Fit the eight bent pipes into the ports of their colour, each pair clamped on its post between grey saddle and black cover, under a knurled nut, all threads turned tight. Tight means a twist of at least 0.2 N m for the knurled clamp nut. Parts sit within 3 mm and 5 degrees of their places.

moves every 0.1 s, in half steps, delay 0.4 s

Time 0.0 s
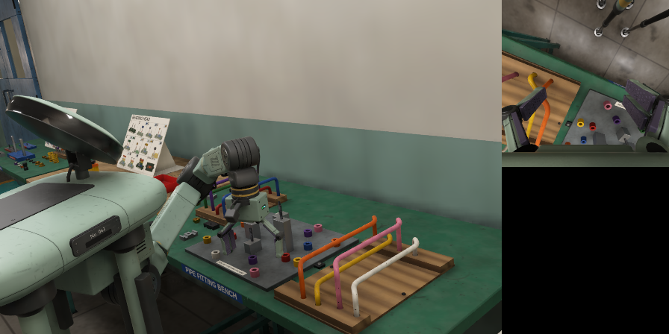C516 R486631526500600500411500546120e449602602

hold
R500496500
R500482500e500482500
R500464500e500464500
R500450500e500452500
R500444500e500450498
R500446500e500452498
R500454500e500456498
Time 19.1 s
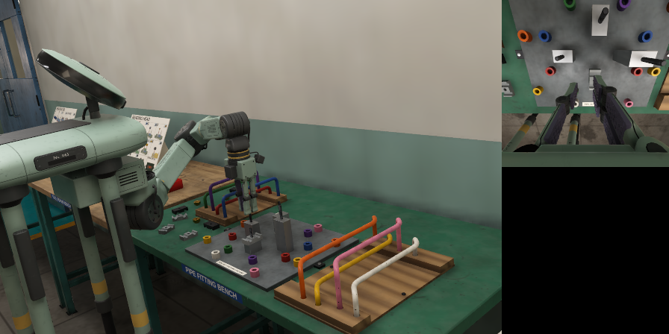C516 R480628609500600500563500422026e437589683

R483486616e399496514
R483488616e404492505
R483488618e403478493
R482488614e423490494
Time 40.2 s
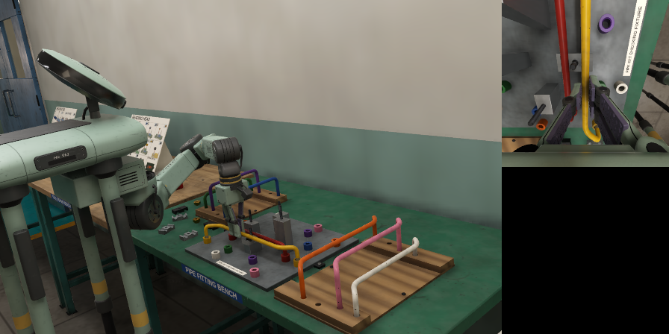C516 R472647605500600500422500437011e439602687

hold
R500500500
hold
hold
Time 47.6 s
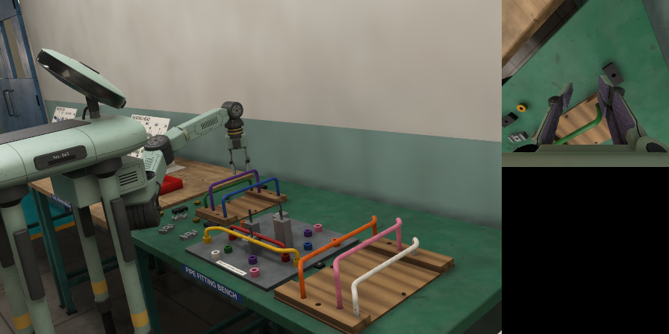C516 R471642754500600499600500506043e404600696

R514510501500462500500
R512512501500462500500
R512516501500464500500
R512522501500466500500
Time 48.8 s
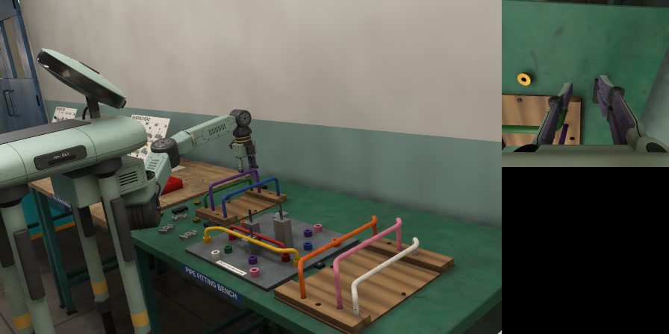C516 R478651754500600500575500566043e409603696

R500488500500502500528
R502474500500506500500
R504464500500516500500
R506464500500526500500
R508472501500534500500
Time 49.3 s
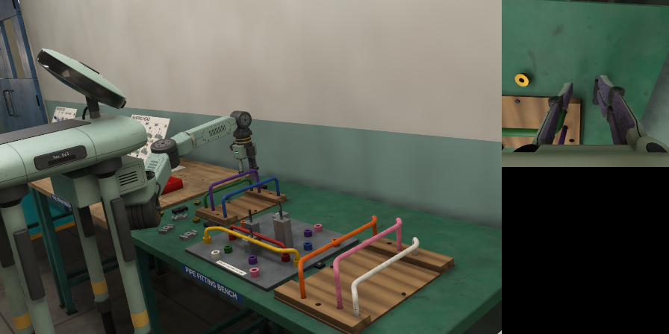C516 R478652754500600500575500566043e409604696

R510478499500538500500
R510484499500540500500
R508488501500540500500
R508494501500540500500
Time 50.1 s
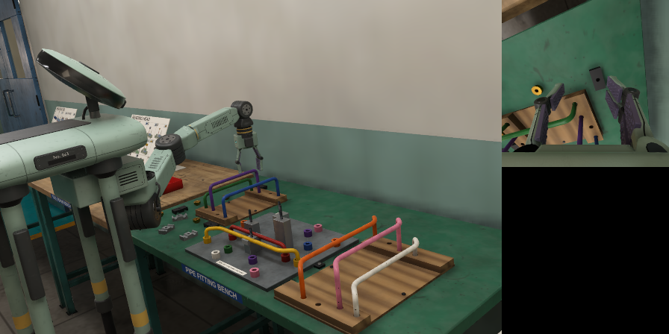C516 R480642754500600499596500530071e415600694

R510502501500538500500
R510500501500538500500
R510502499500540500500
R508504499500540500500
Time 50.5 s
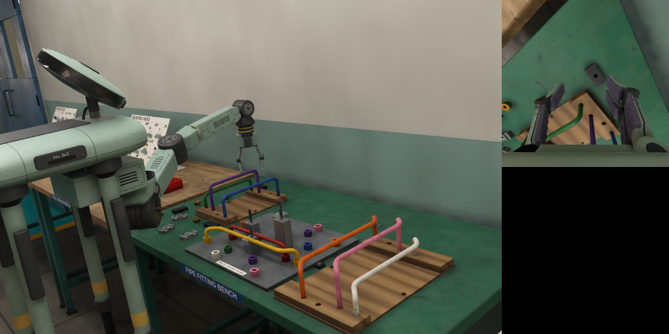C516 R482642754500600500600500501071e417600694

R508506501500538500500
R510506501500538500500
R510508499500540500500
R508512499500540500500
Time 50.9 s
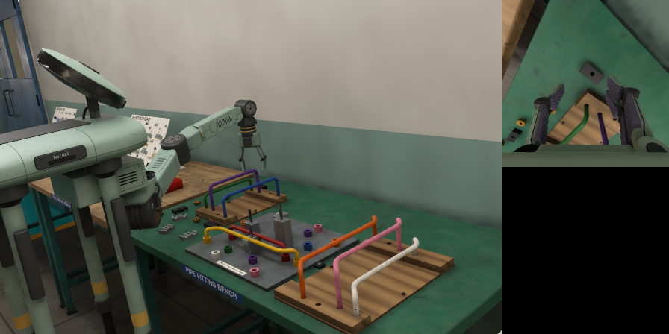C516 R484642754500600500596500473071e420600694

R508516501502540500500
R508520501502538500500
R508522499500534500500
R506530500500530500500
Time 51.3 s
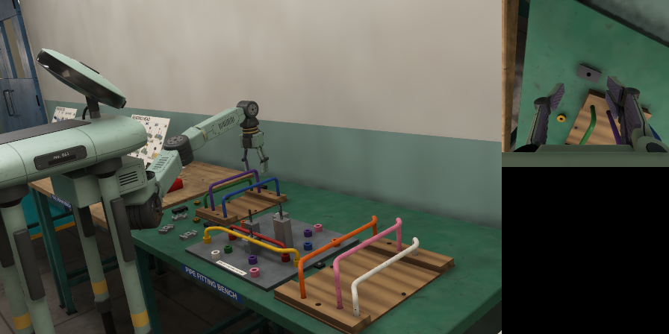C516 R486644754500600499585500447071e422601693

R506534500500524500500
R502532500500514500500
R502522500
R500512502
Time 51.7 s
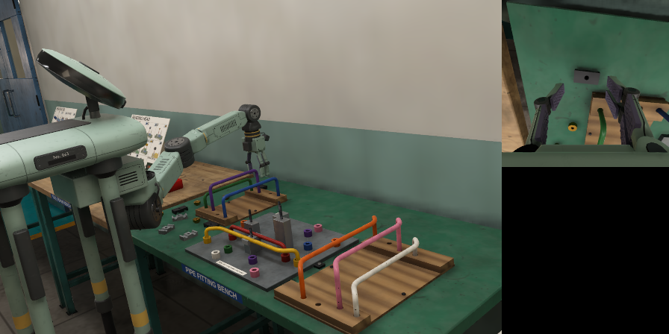C516 R488648754500600500568500427071e422603694

hold
hold
hold
R500506500
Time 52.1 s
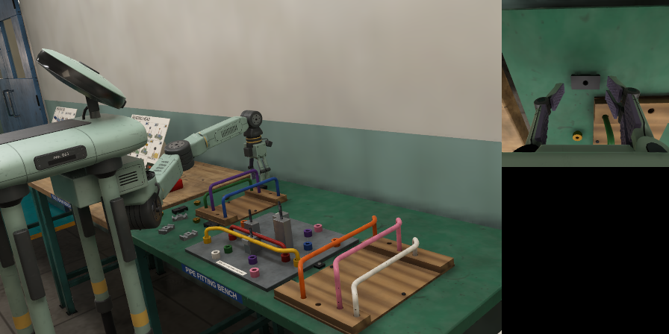C516 R488654754500600500561500421071e422606695

R500516500
R500526500
R500532500
R500526500
R498516500
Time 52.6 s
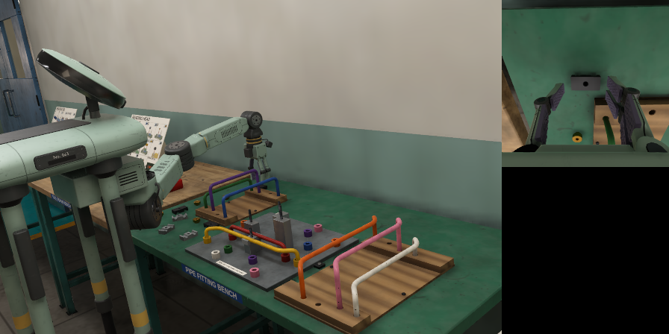C516 R488655754500600500561500421071e422607695

R500506500
hold
hold
R500500498500500500460
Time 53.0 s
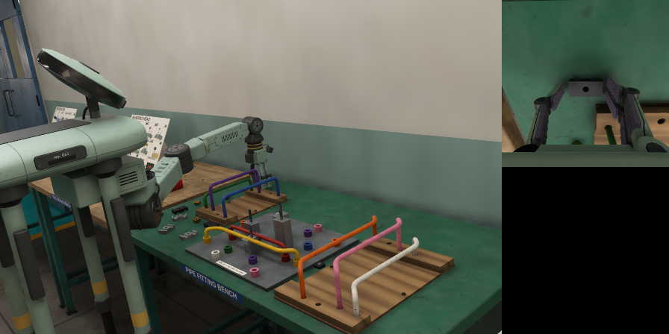C516 R488660754500600500562500421071e420609695

R500500500500500500460
R500500500500500500460
hold
hold
hold
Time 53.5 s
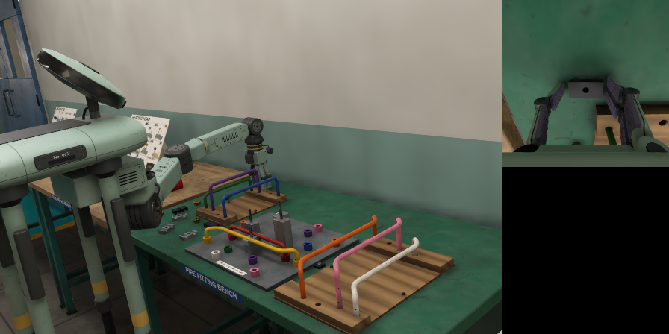C516 R488661754500600500562500421071e420610696

R500500500500500500460
R500500500500500500460
R500500500500500500490
R500500500500500500490
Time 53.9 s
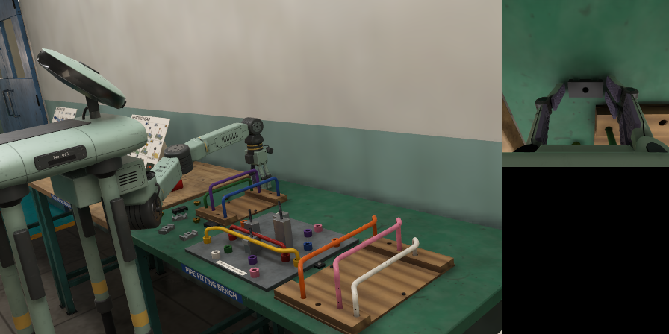C516 R488661754500600500562500421063e420610696

R500500500500500500490
hold
hold
hold
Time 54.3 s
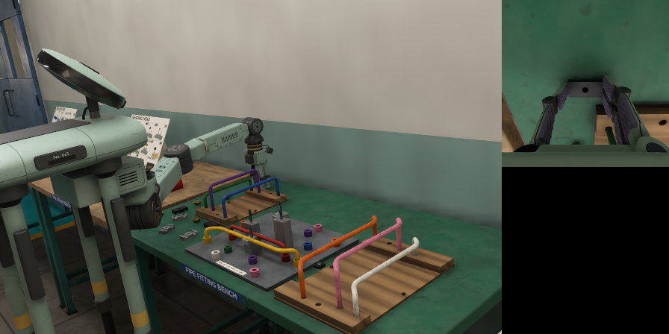C516 R488661754500600500562500421055e420610696

hold
R500488500
R500470500
R500440496
R499420490500502500500
R498408480500506500500
R498410468500510500500
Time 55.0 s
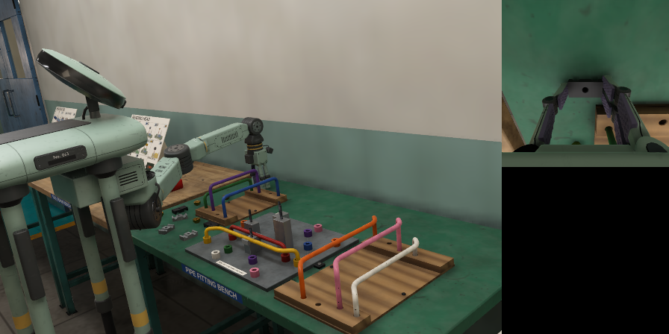C516 R488659754500600500562500421055e421608695

R496416452500514500500
R495426440498518500500
R496440422498522502500e462474499
R495452410498526502500
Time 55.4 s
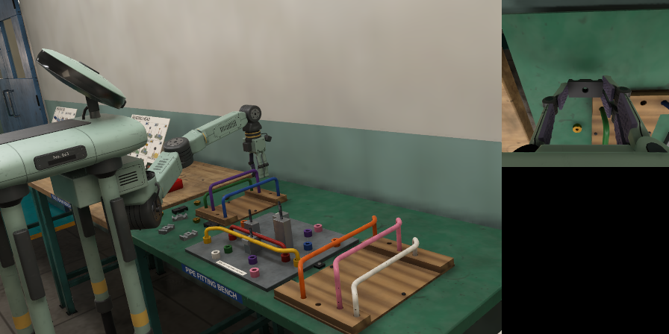C516 R488645752500600500560500420055e421602694

R492466398498530500500
R492476388498532500500
R493488382498534500500
R493496384496532500500
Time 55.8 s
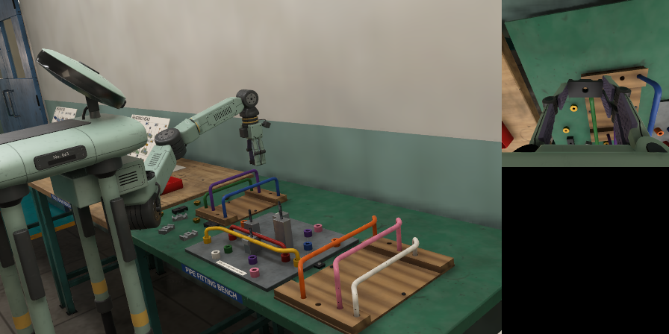C516 R488630740500600501550501413055e415594693

R493500380496534500500
R493502382496534500500
R493502380498534502500
R493502380498534502500
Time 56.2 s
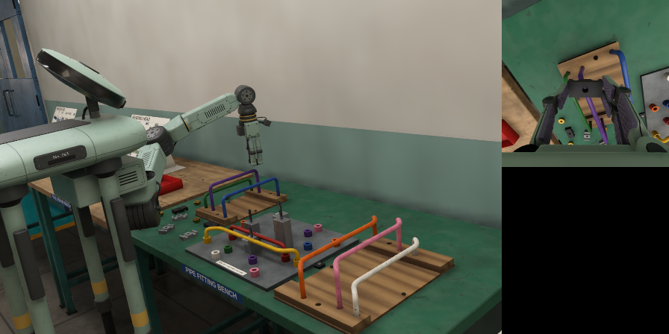C516 R486624718500600502529502404055e404591693

R493500382498534500500
R493500382496534500500
R493500380496534500500
R495500380496534500500
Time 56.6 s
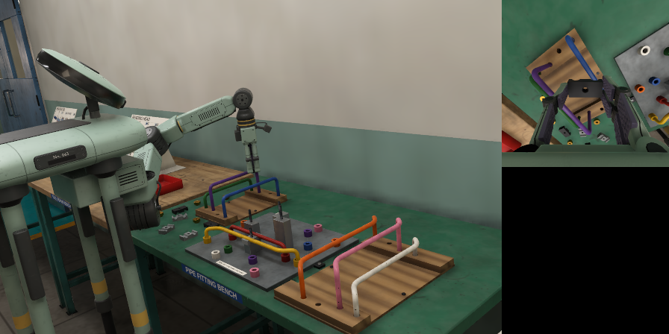C516 R485624691500600502503502400055e399590692

R495502378498536500500
R495502380498536500500
R493500380498534500500
R493500382498534500500
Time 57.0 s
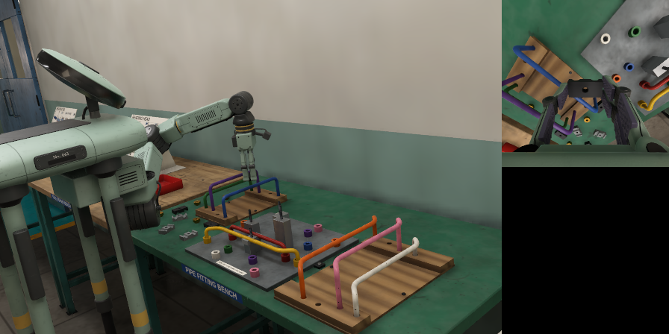C516 R484624670500600501482501402055e401589692

R493502380498534500500
R495504382498534502500
R495508378498534500500
R493514380498534500500
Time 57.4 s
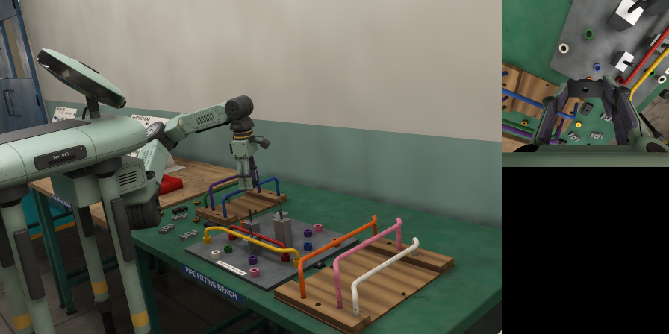C516 R483624646500600501458501409055e409587691

R494522388498532500500e592512471
R495532404496528500500e596534473
R497542432496520500500e571534481
R497548456498512500500
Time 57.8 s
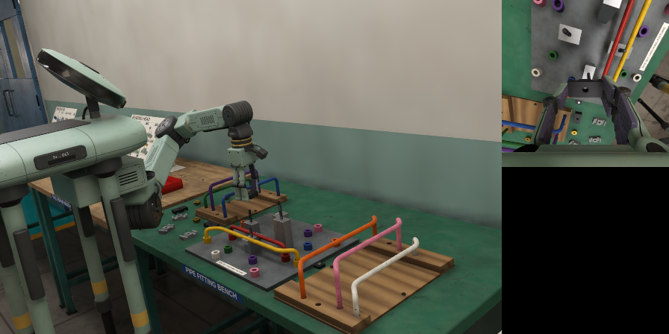C516 R482625618500600501436501423055e427582684

R498540478
R501528492
R502512500
R500504502500502500500
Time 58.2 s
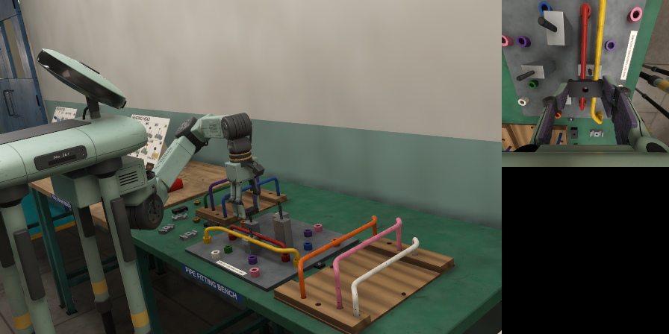C516 R481632601500600500423500436055e442587680

hold
hold
hold
R500504500
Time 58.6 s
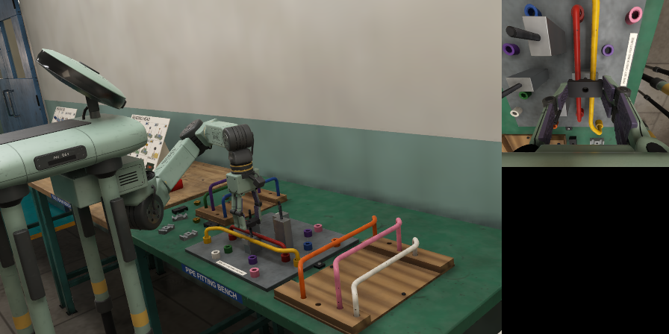C516 R481637599500600500423500437055e443588680

R500510500
R500512500
R500512500
R500512498
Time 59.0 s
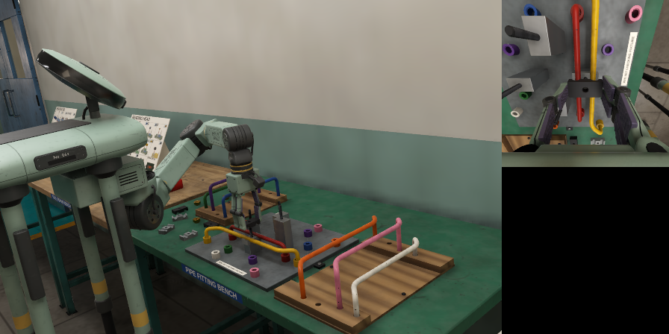C516 R481637599500600500422500437055e443588680

R500512500
R500512500
R500512500
R500512500
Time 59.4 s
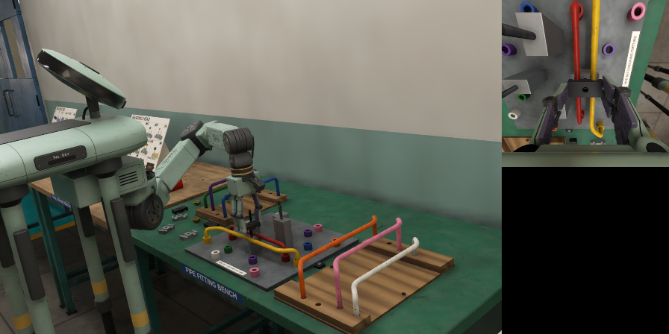C516 R481640599500600500422500437055e443589680

R500512500
R500512500
R500512500
R500512500
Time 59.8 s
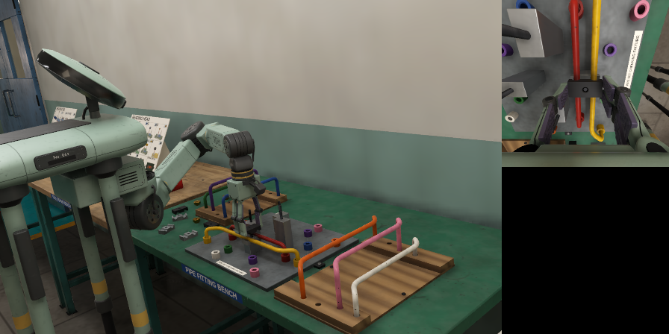C516 R481642599500600500422500437055e443590681

R500512500
R500510500
R500510500
R500500500
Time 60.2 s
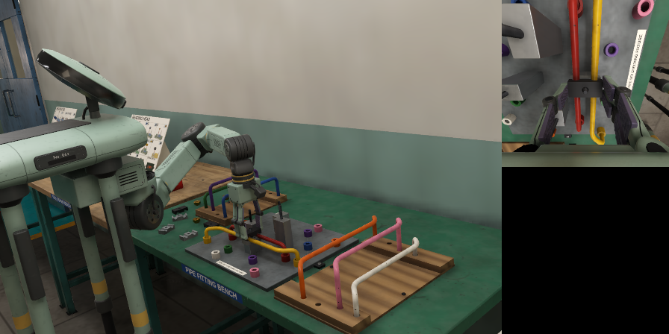C516 R481645599500600500422500437055e443591681

hold
hold
hold
hold
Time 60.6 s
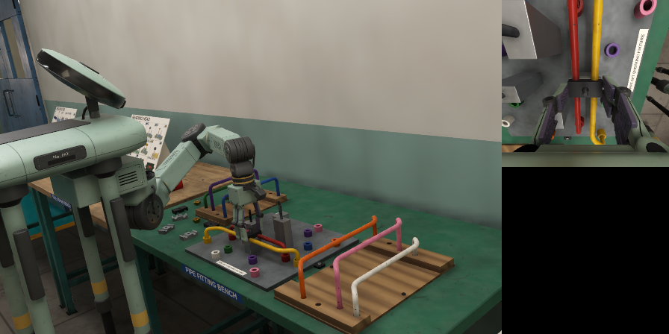C516 R481646599500600500422500437055e443591681

hold
R500500500500500500510
hold
hold
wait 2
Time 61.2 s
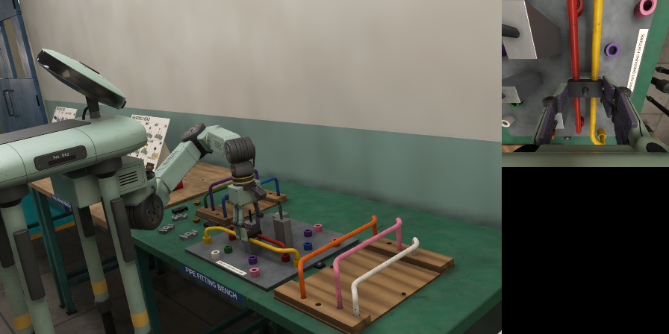C516 R481646599500600500422500437055e443591681

hold
R500488500
R500472500
R498452504
R499440512500500500476
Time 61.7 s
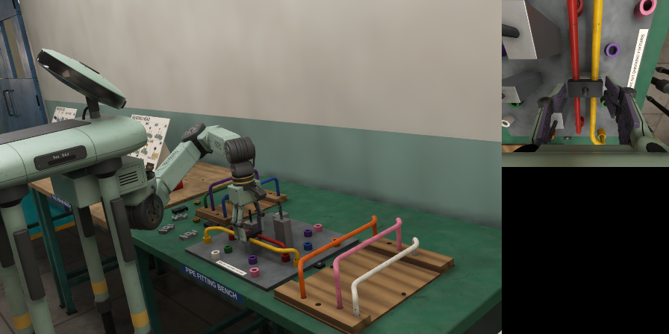C516 R481646599500600500422500437065e443591681

R493442539
R489448565
R483462588
R482472604
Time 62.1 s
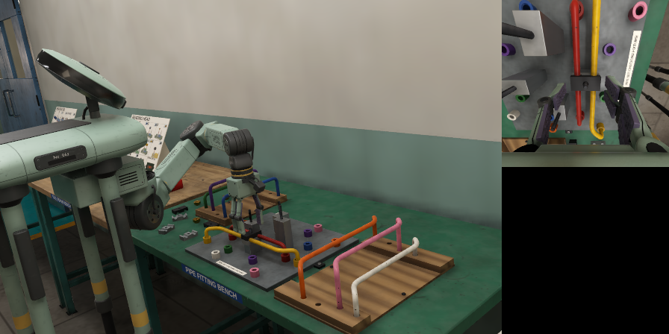C516 R481639600500600500422500437065e442589681

R480484610e405524543
R478490614e390508532
R478492614e381492521
R478494614e391496512
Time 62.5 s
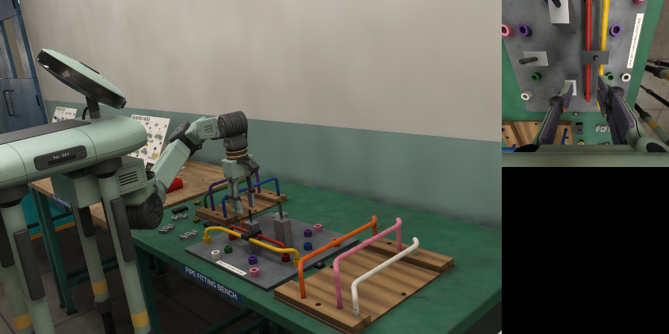C516 R478629614500600500422500437041e432590686

R478496614e396494504
R478498614e406500501
R480498612e413490492
R479498616e427500491
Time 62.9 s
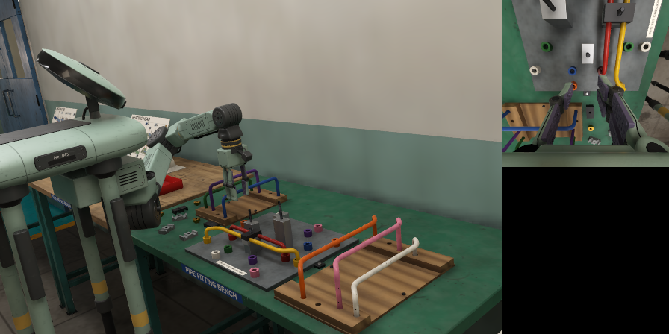C516 R473627640500600499422500437041e405592693

R479498616e435498489
R478498612e445492486
R480496614e459498491
R480496612e469504494
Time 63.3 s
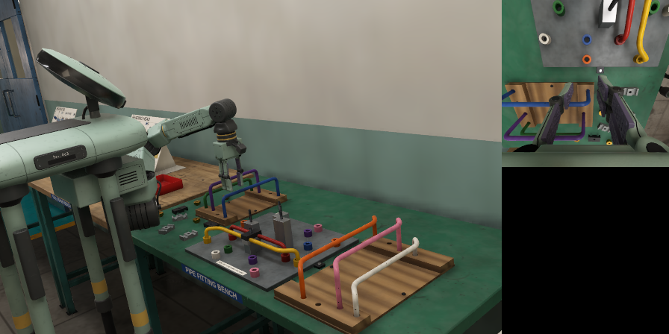C516 R469626660500600499422500437041e391592693

R480498614e473490488
R479500616e479488490
R478504614e492502499
R480510614e498514506
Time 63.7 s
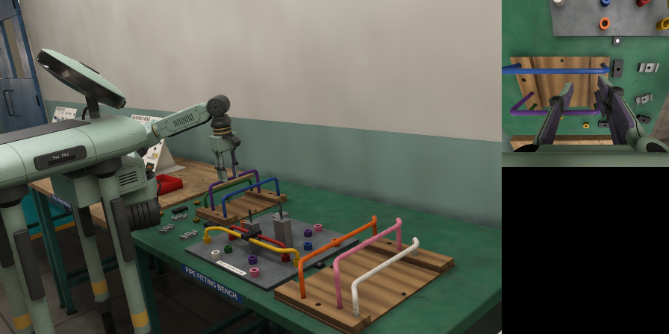C516 R463625686500600499422500437041e378592690

R480522610
R482534604
R485550587
R489560573e500508502
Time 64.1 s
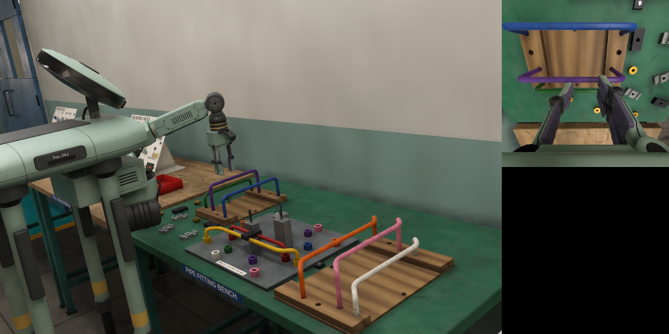C516 R459625706500600499422500437041e375592689

R492574557e496506500
R493580541502498500500e494522504
R498578524
R501564512
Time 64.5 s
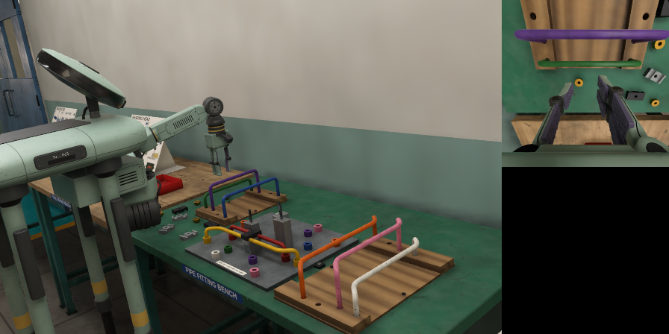C516 R455633726500600499422499437041e376597691

R500544504
R500528500
hold
R500506500
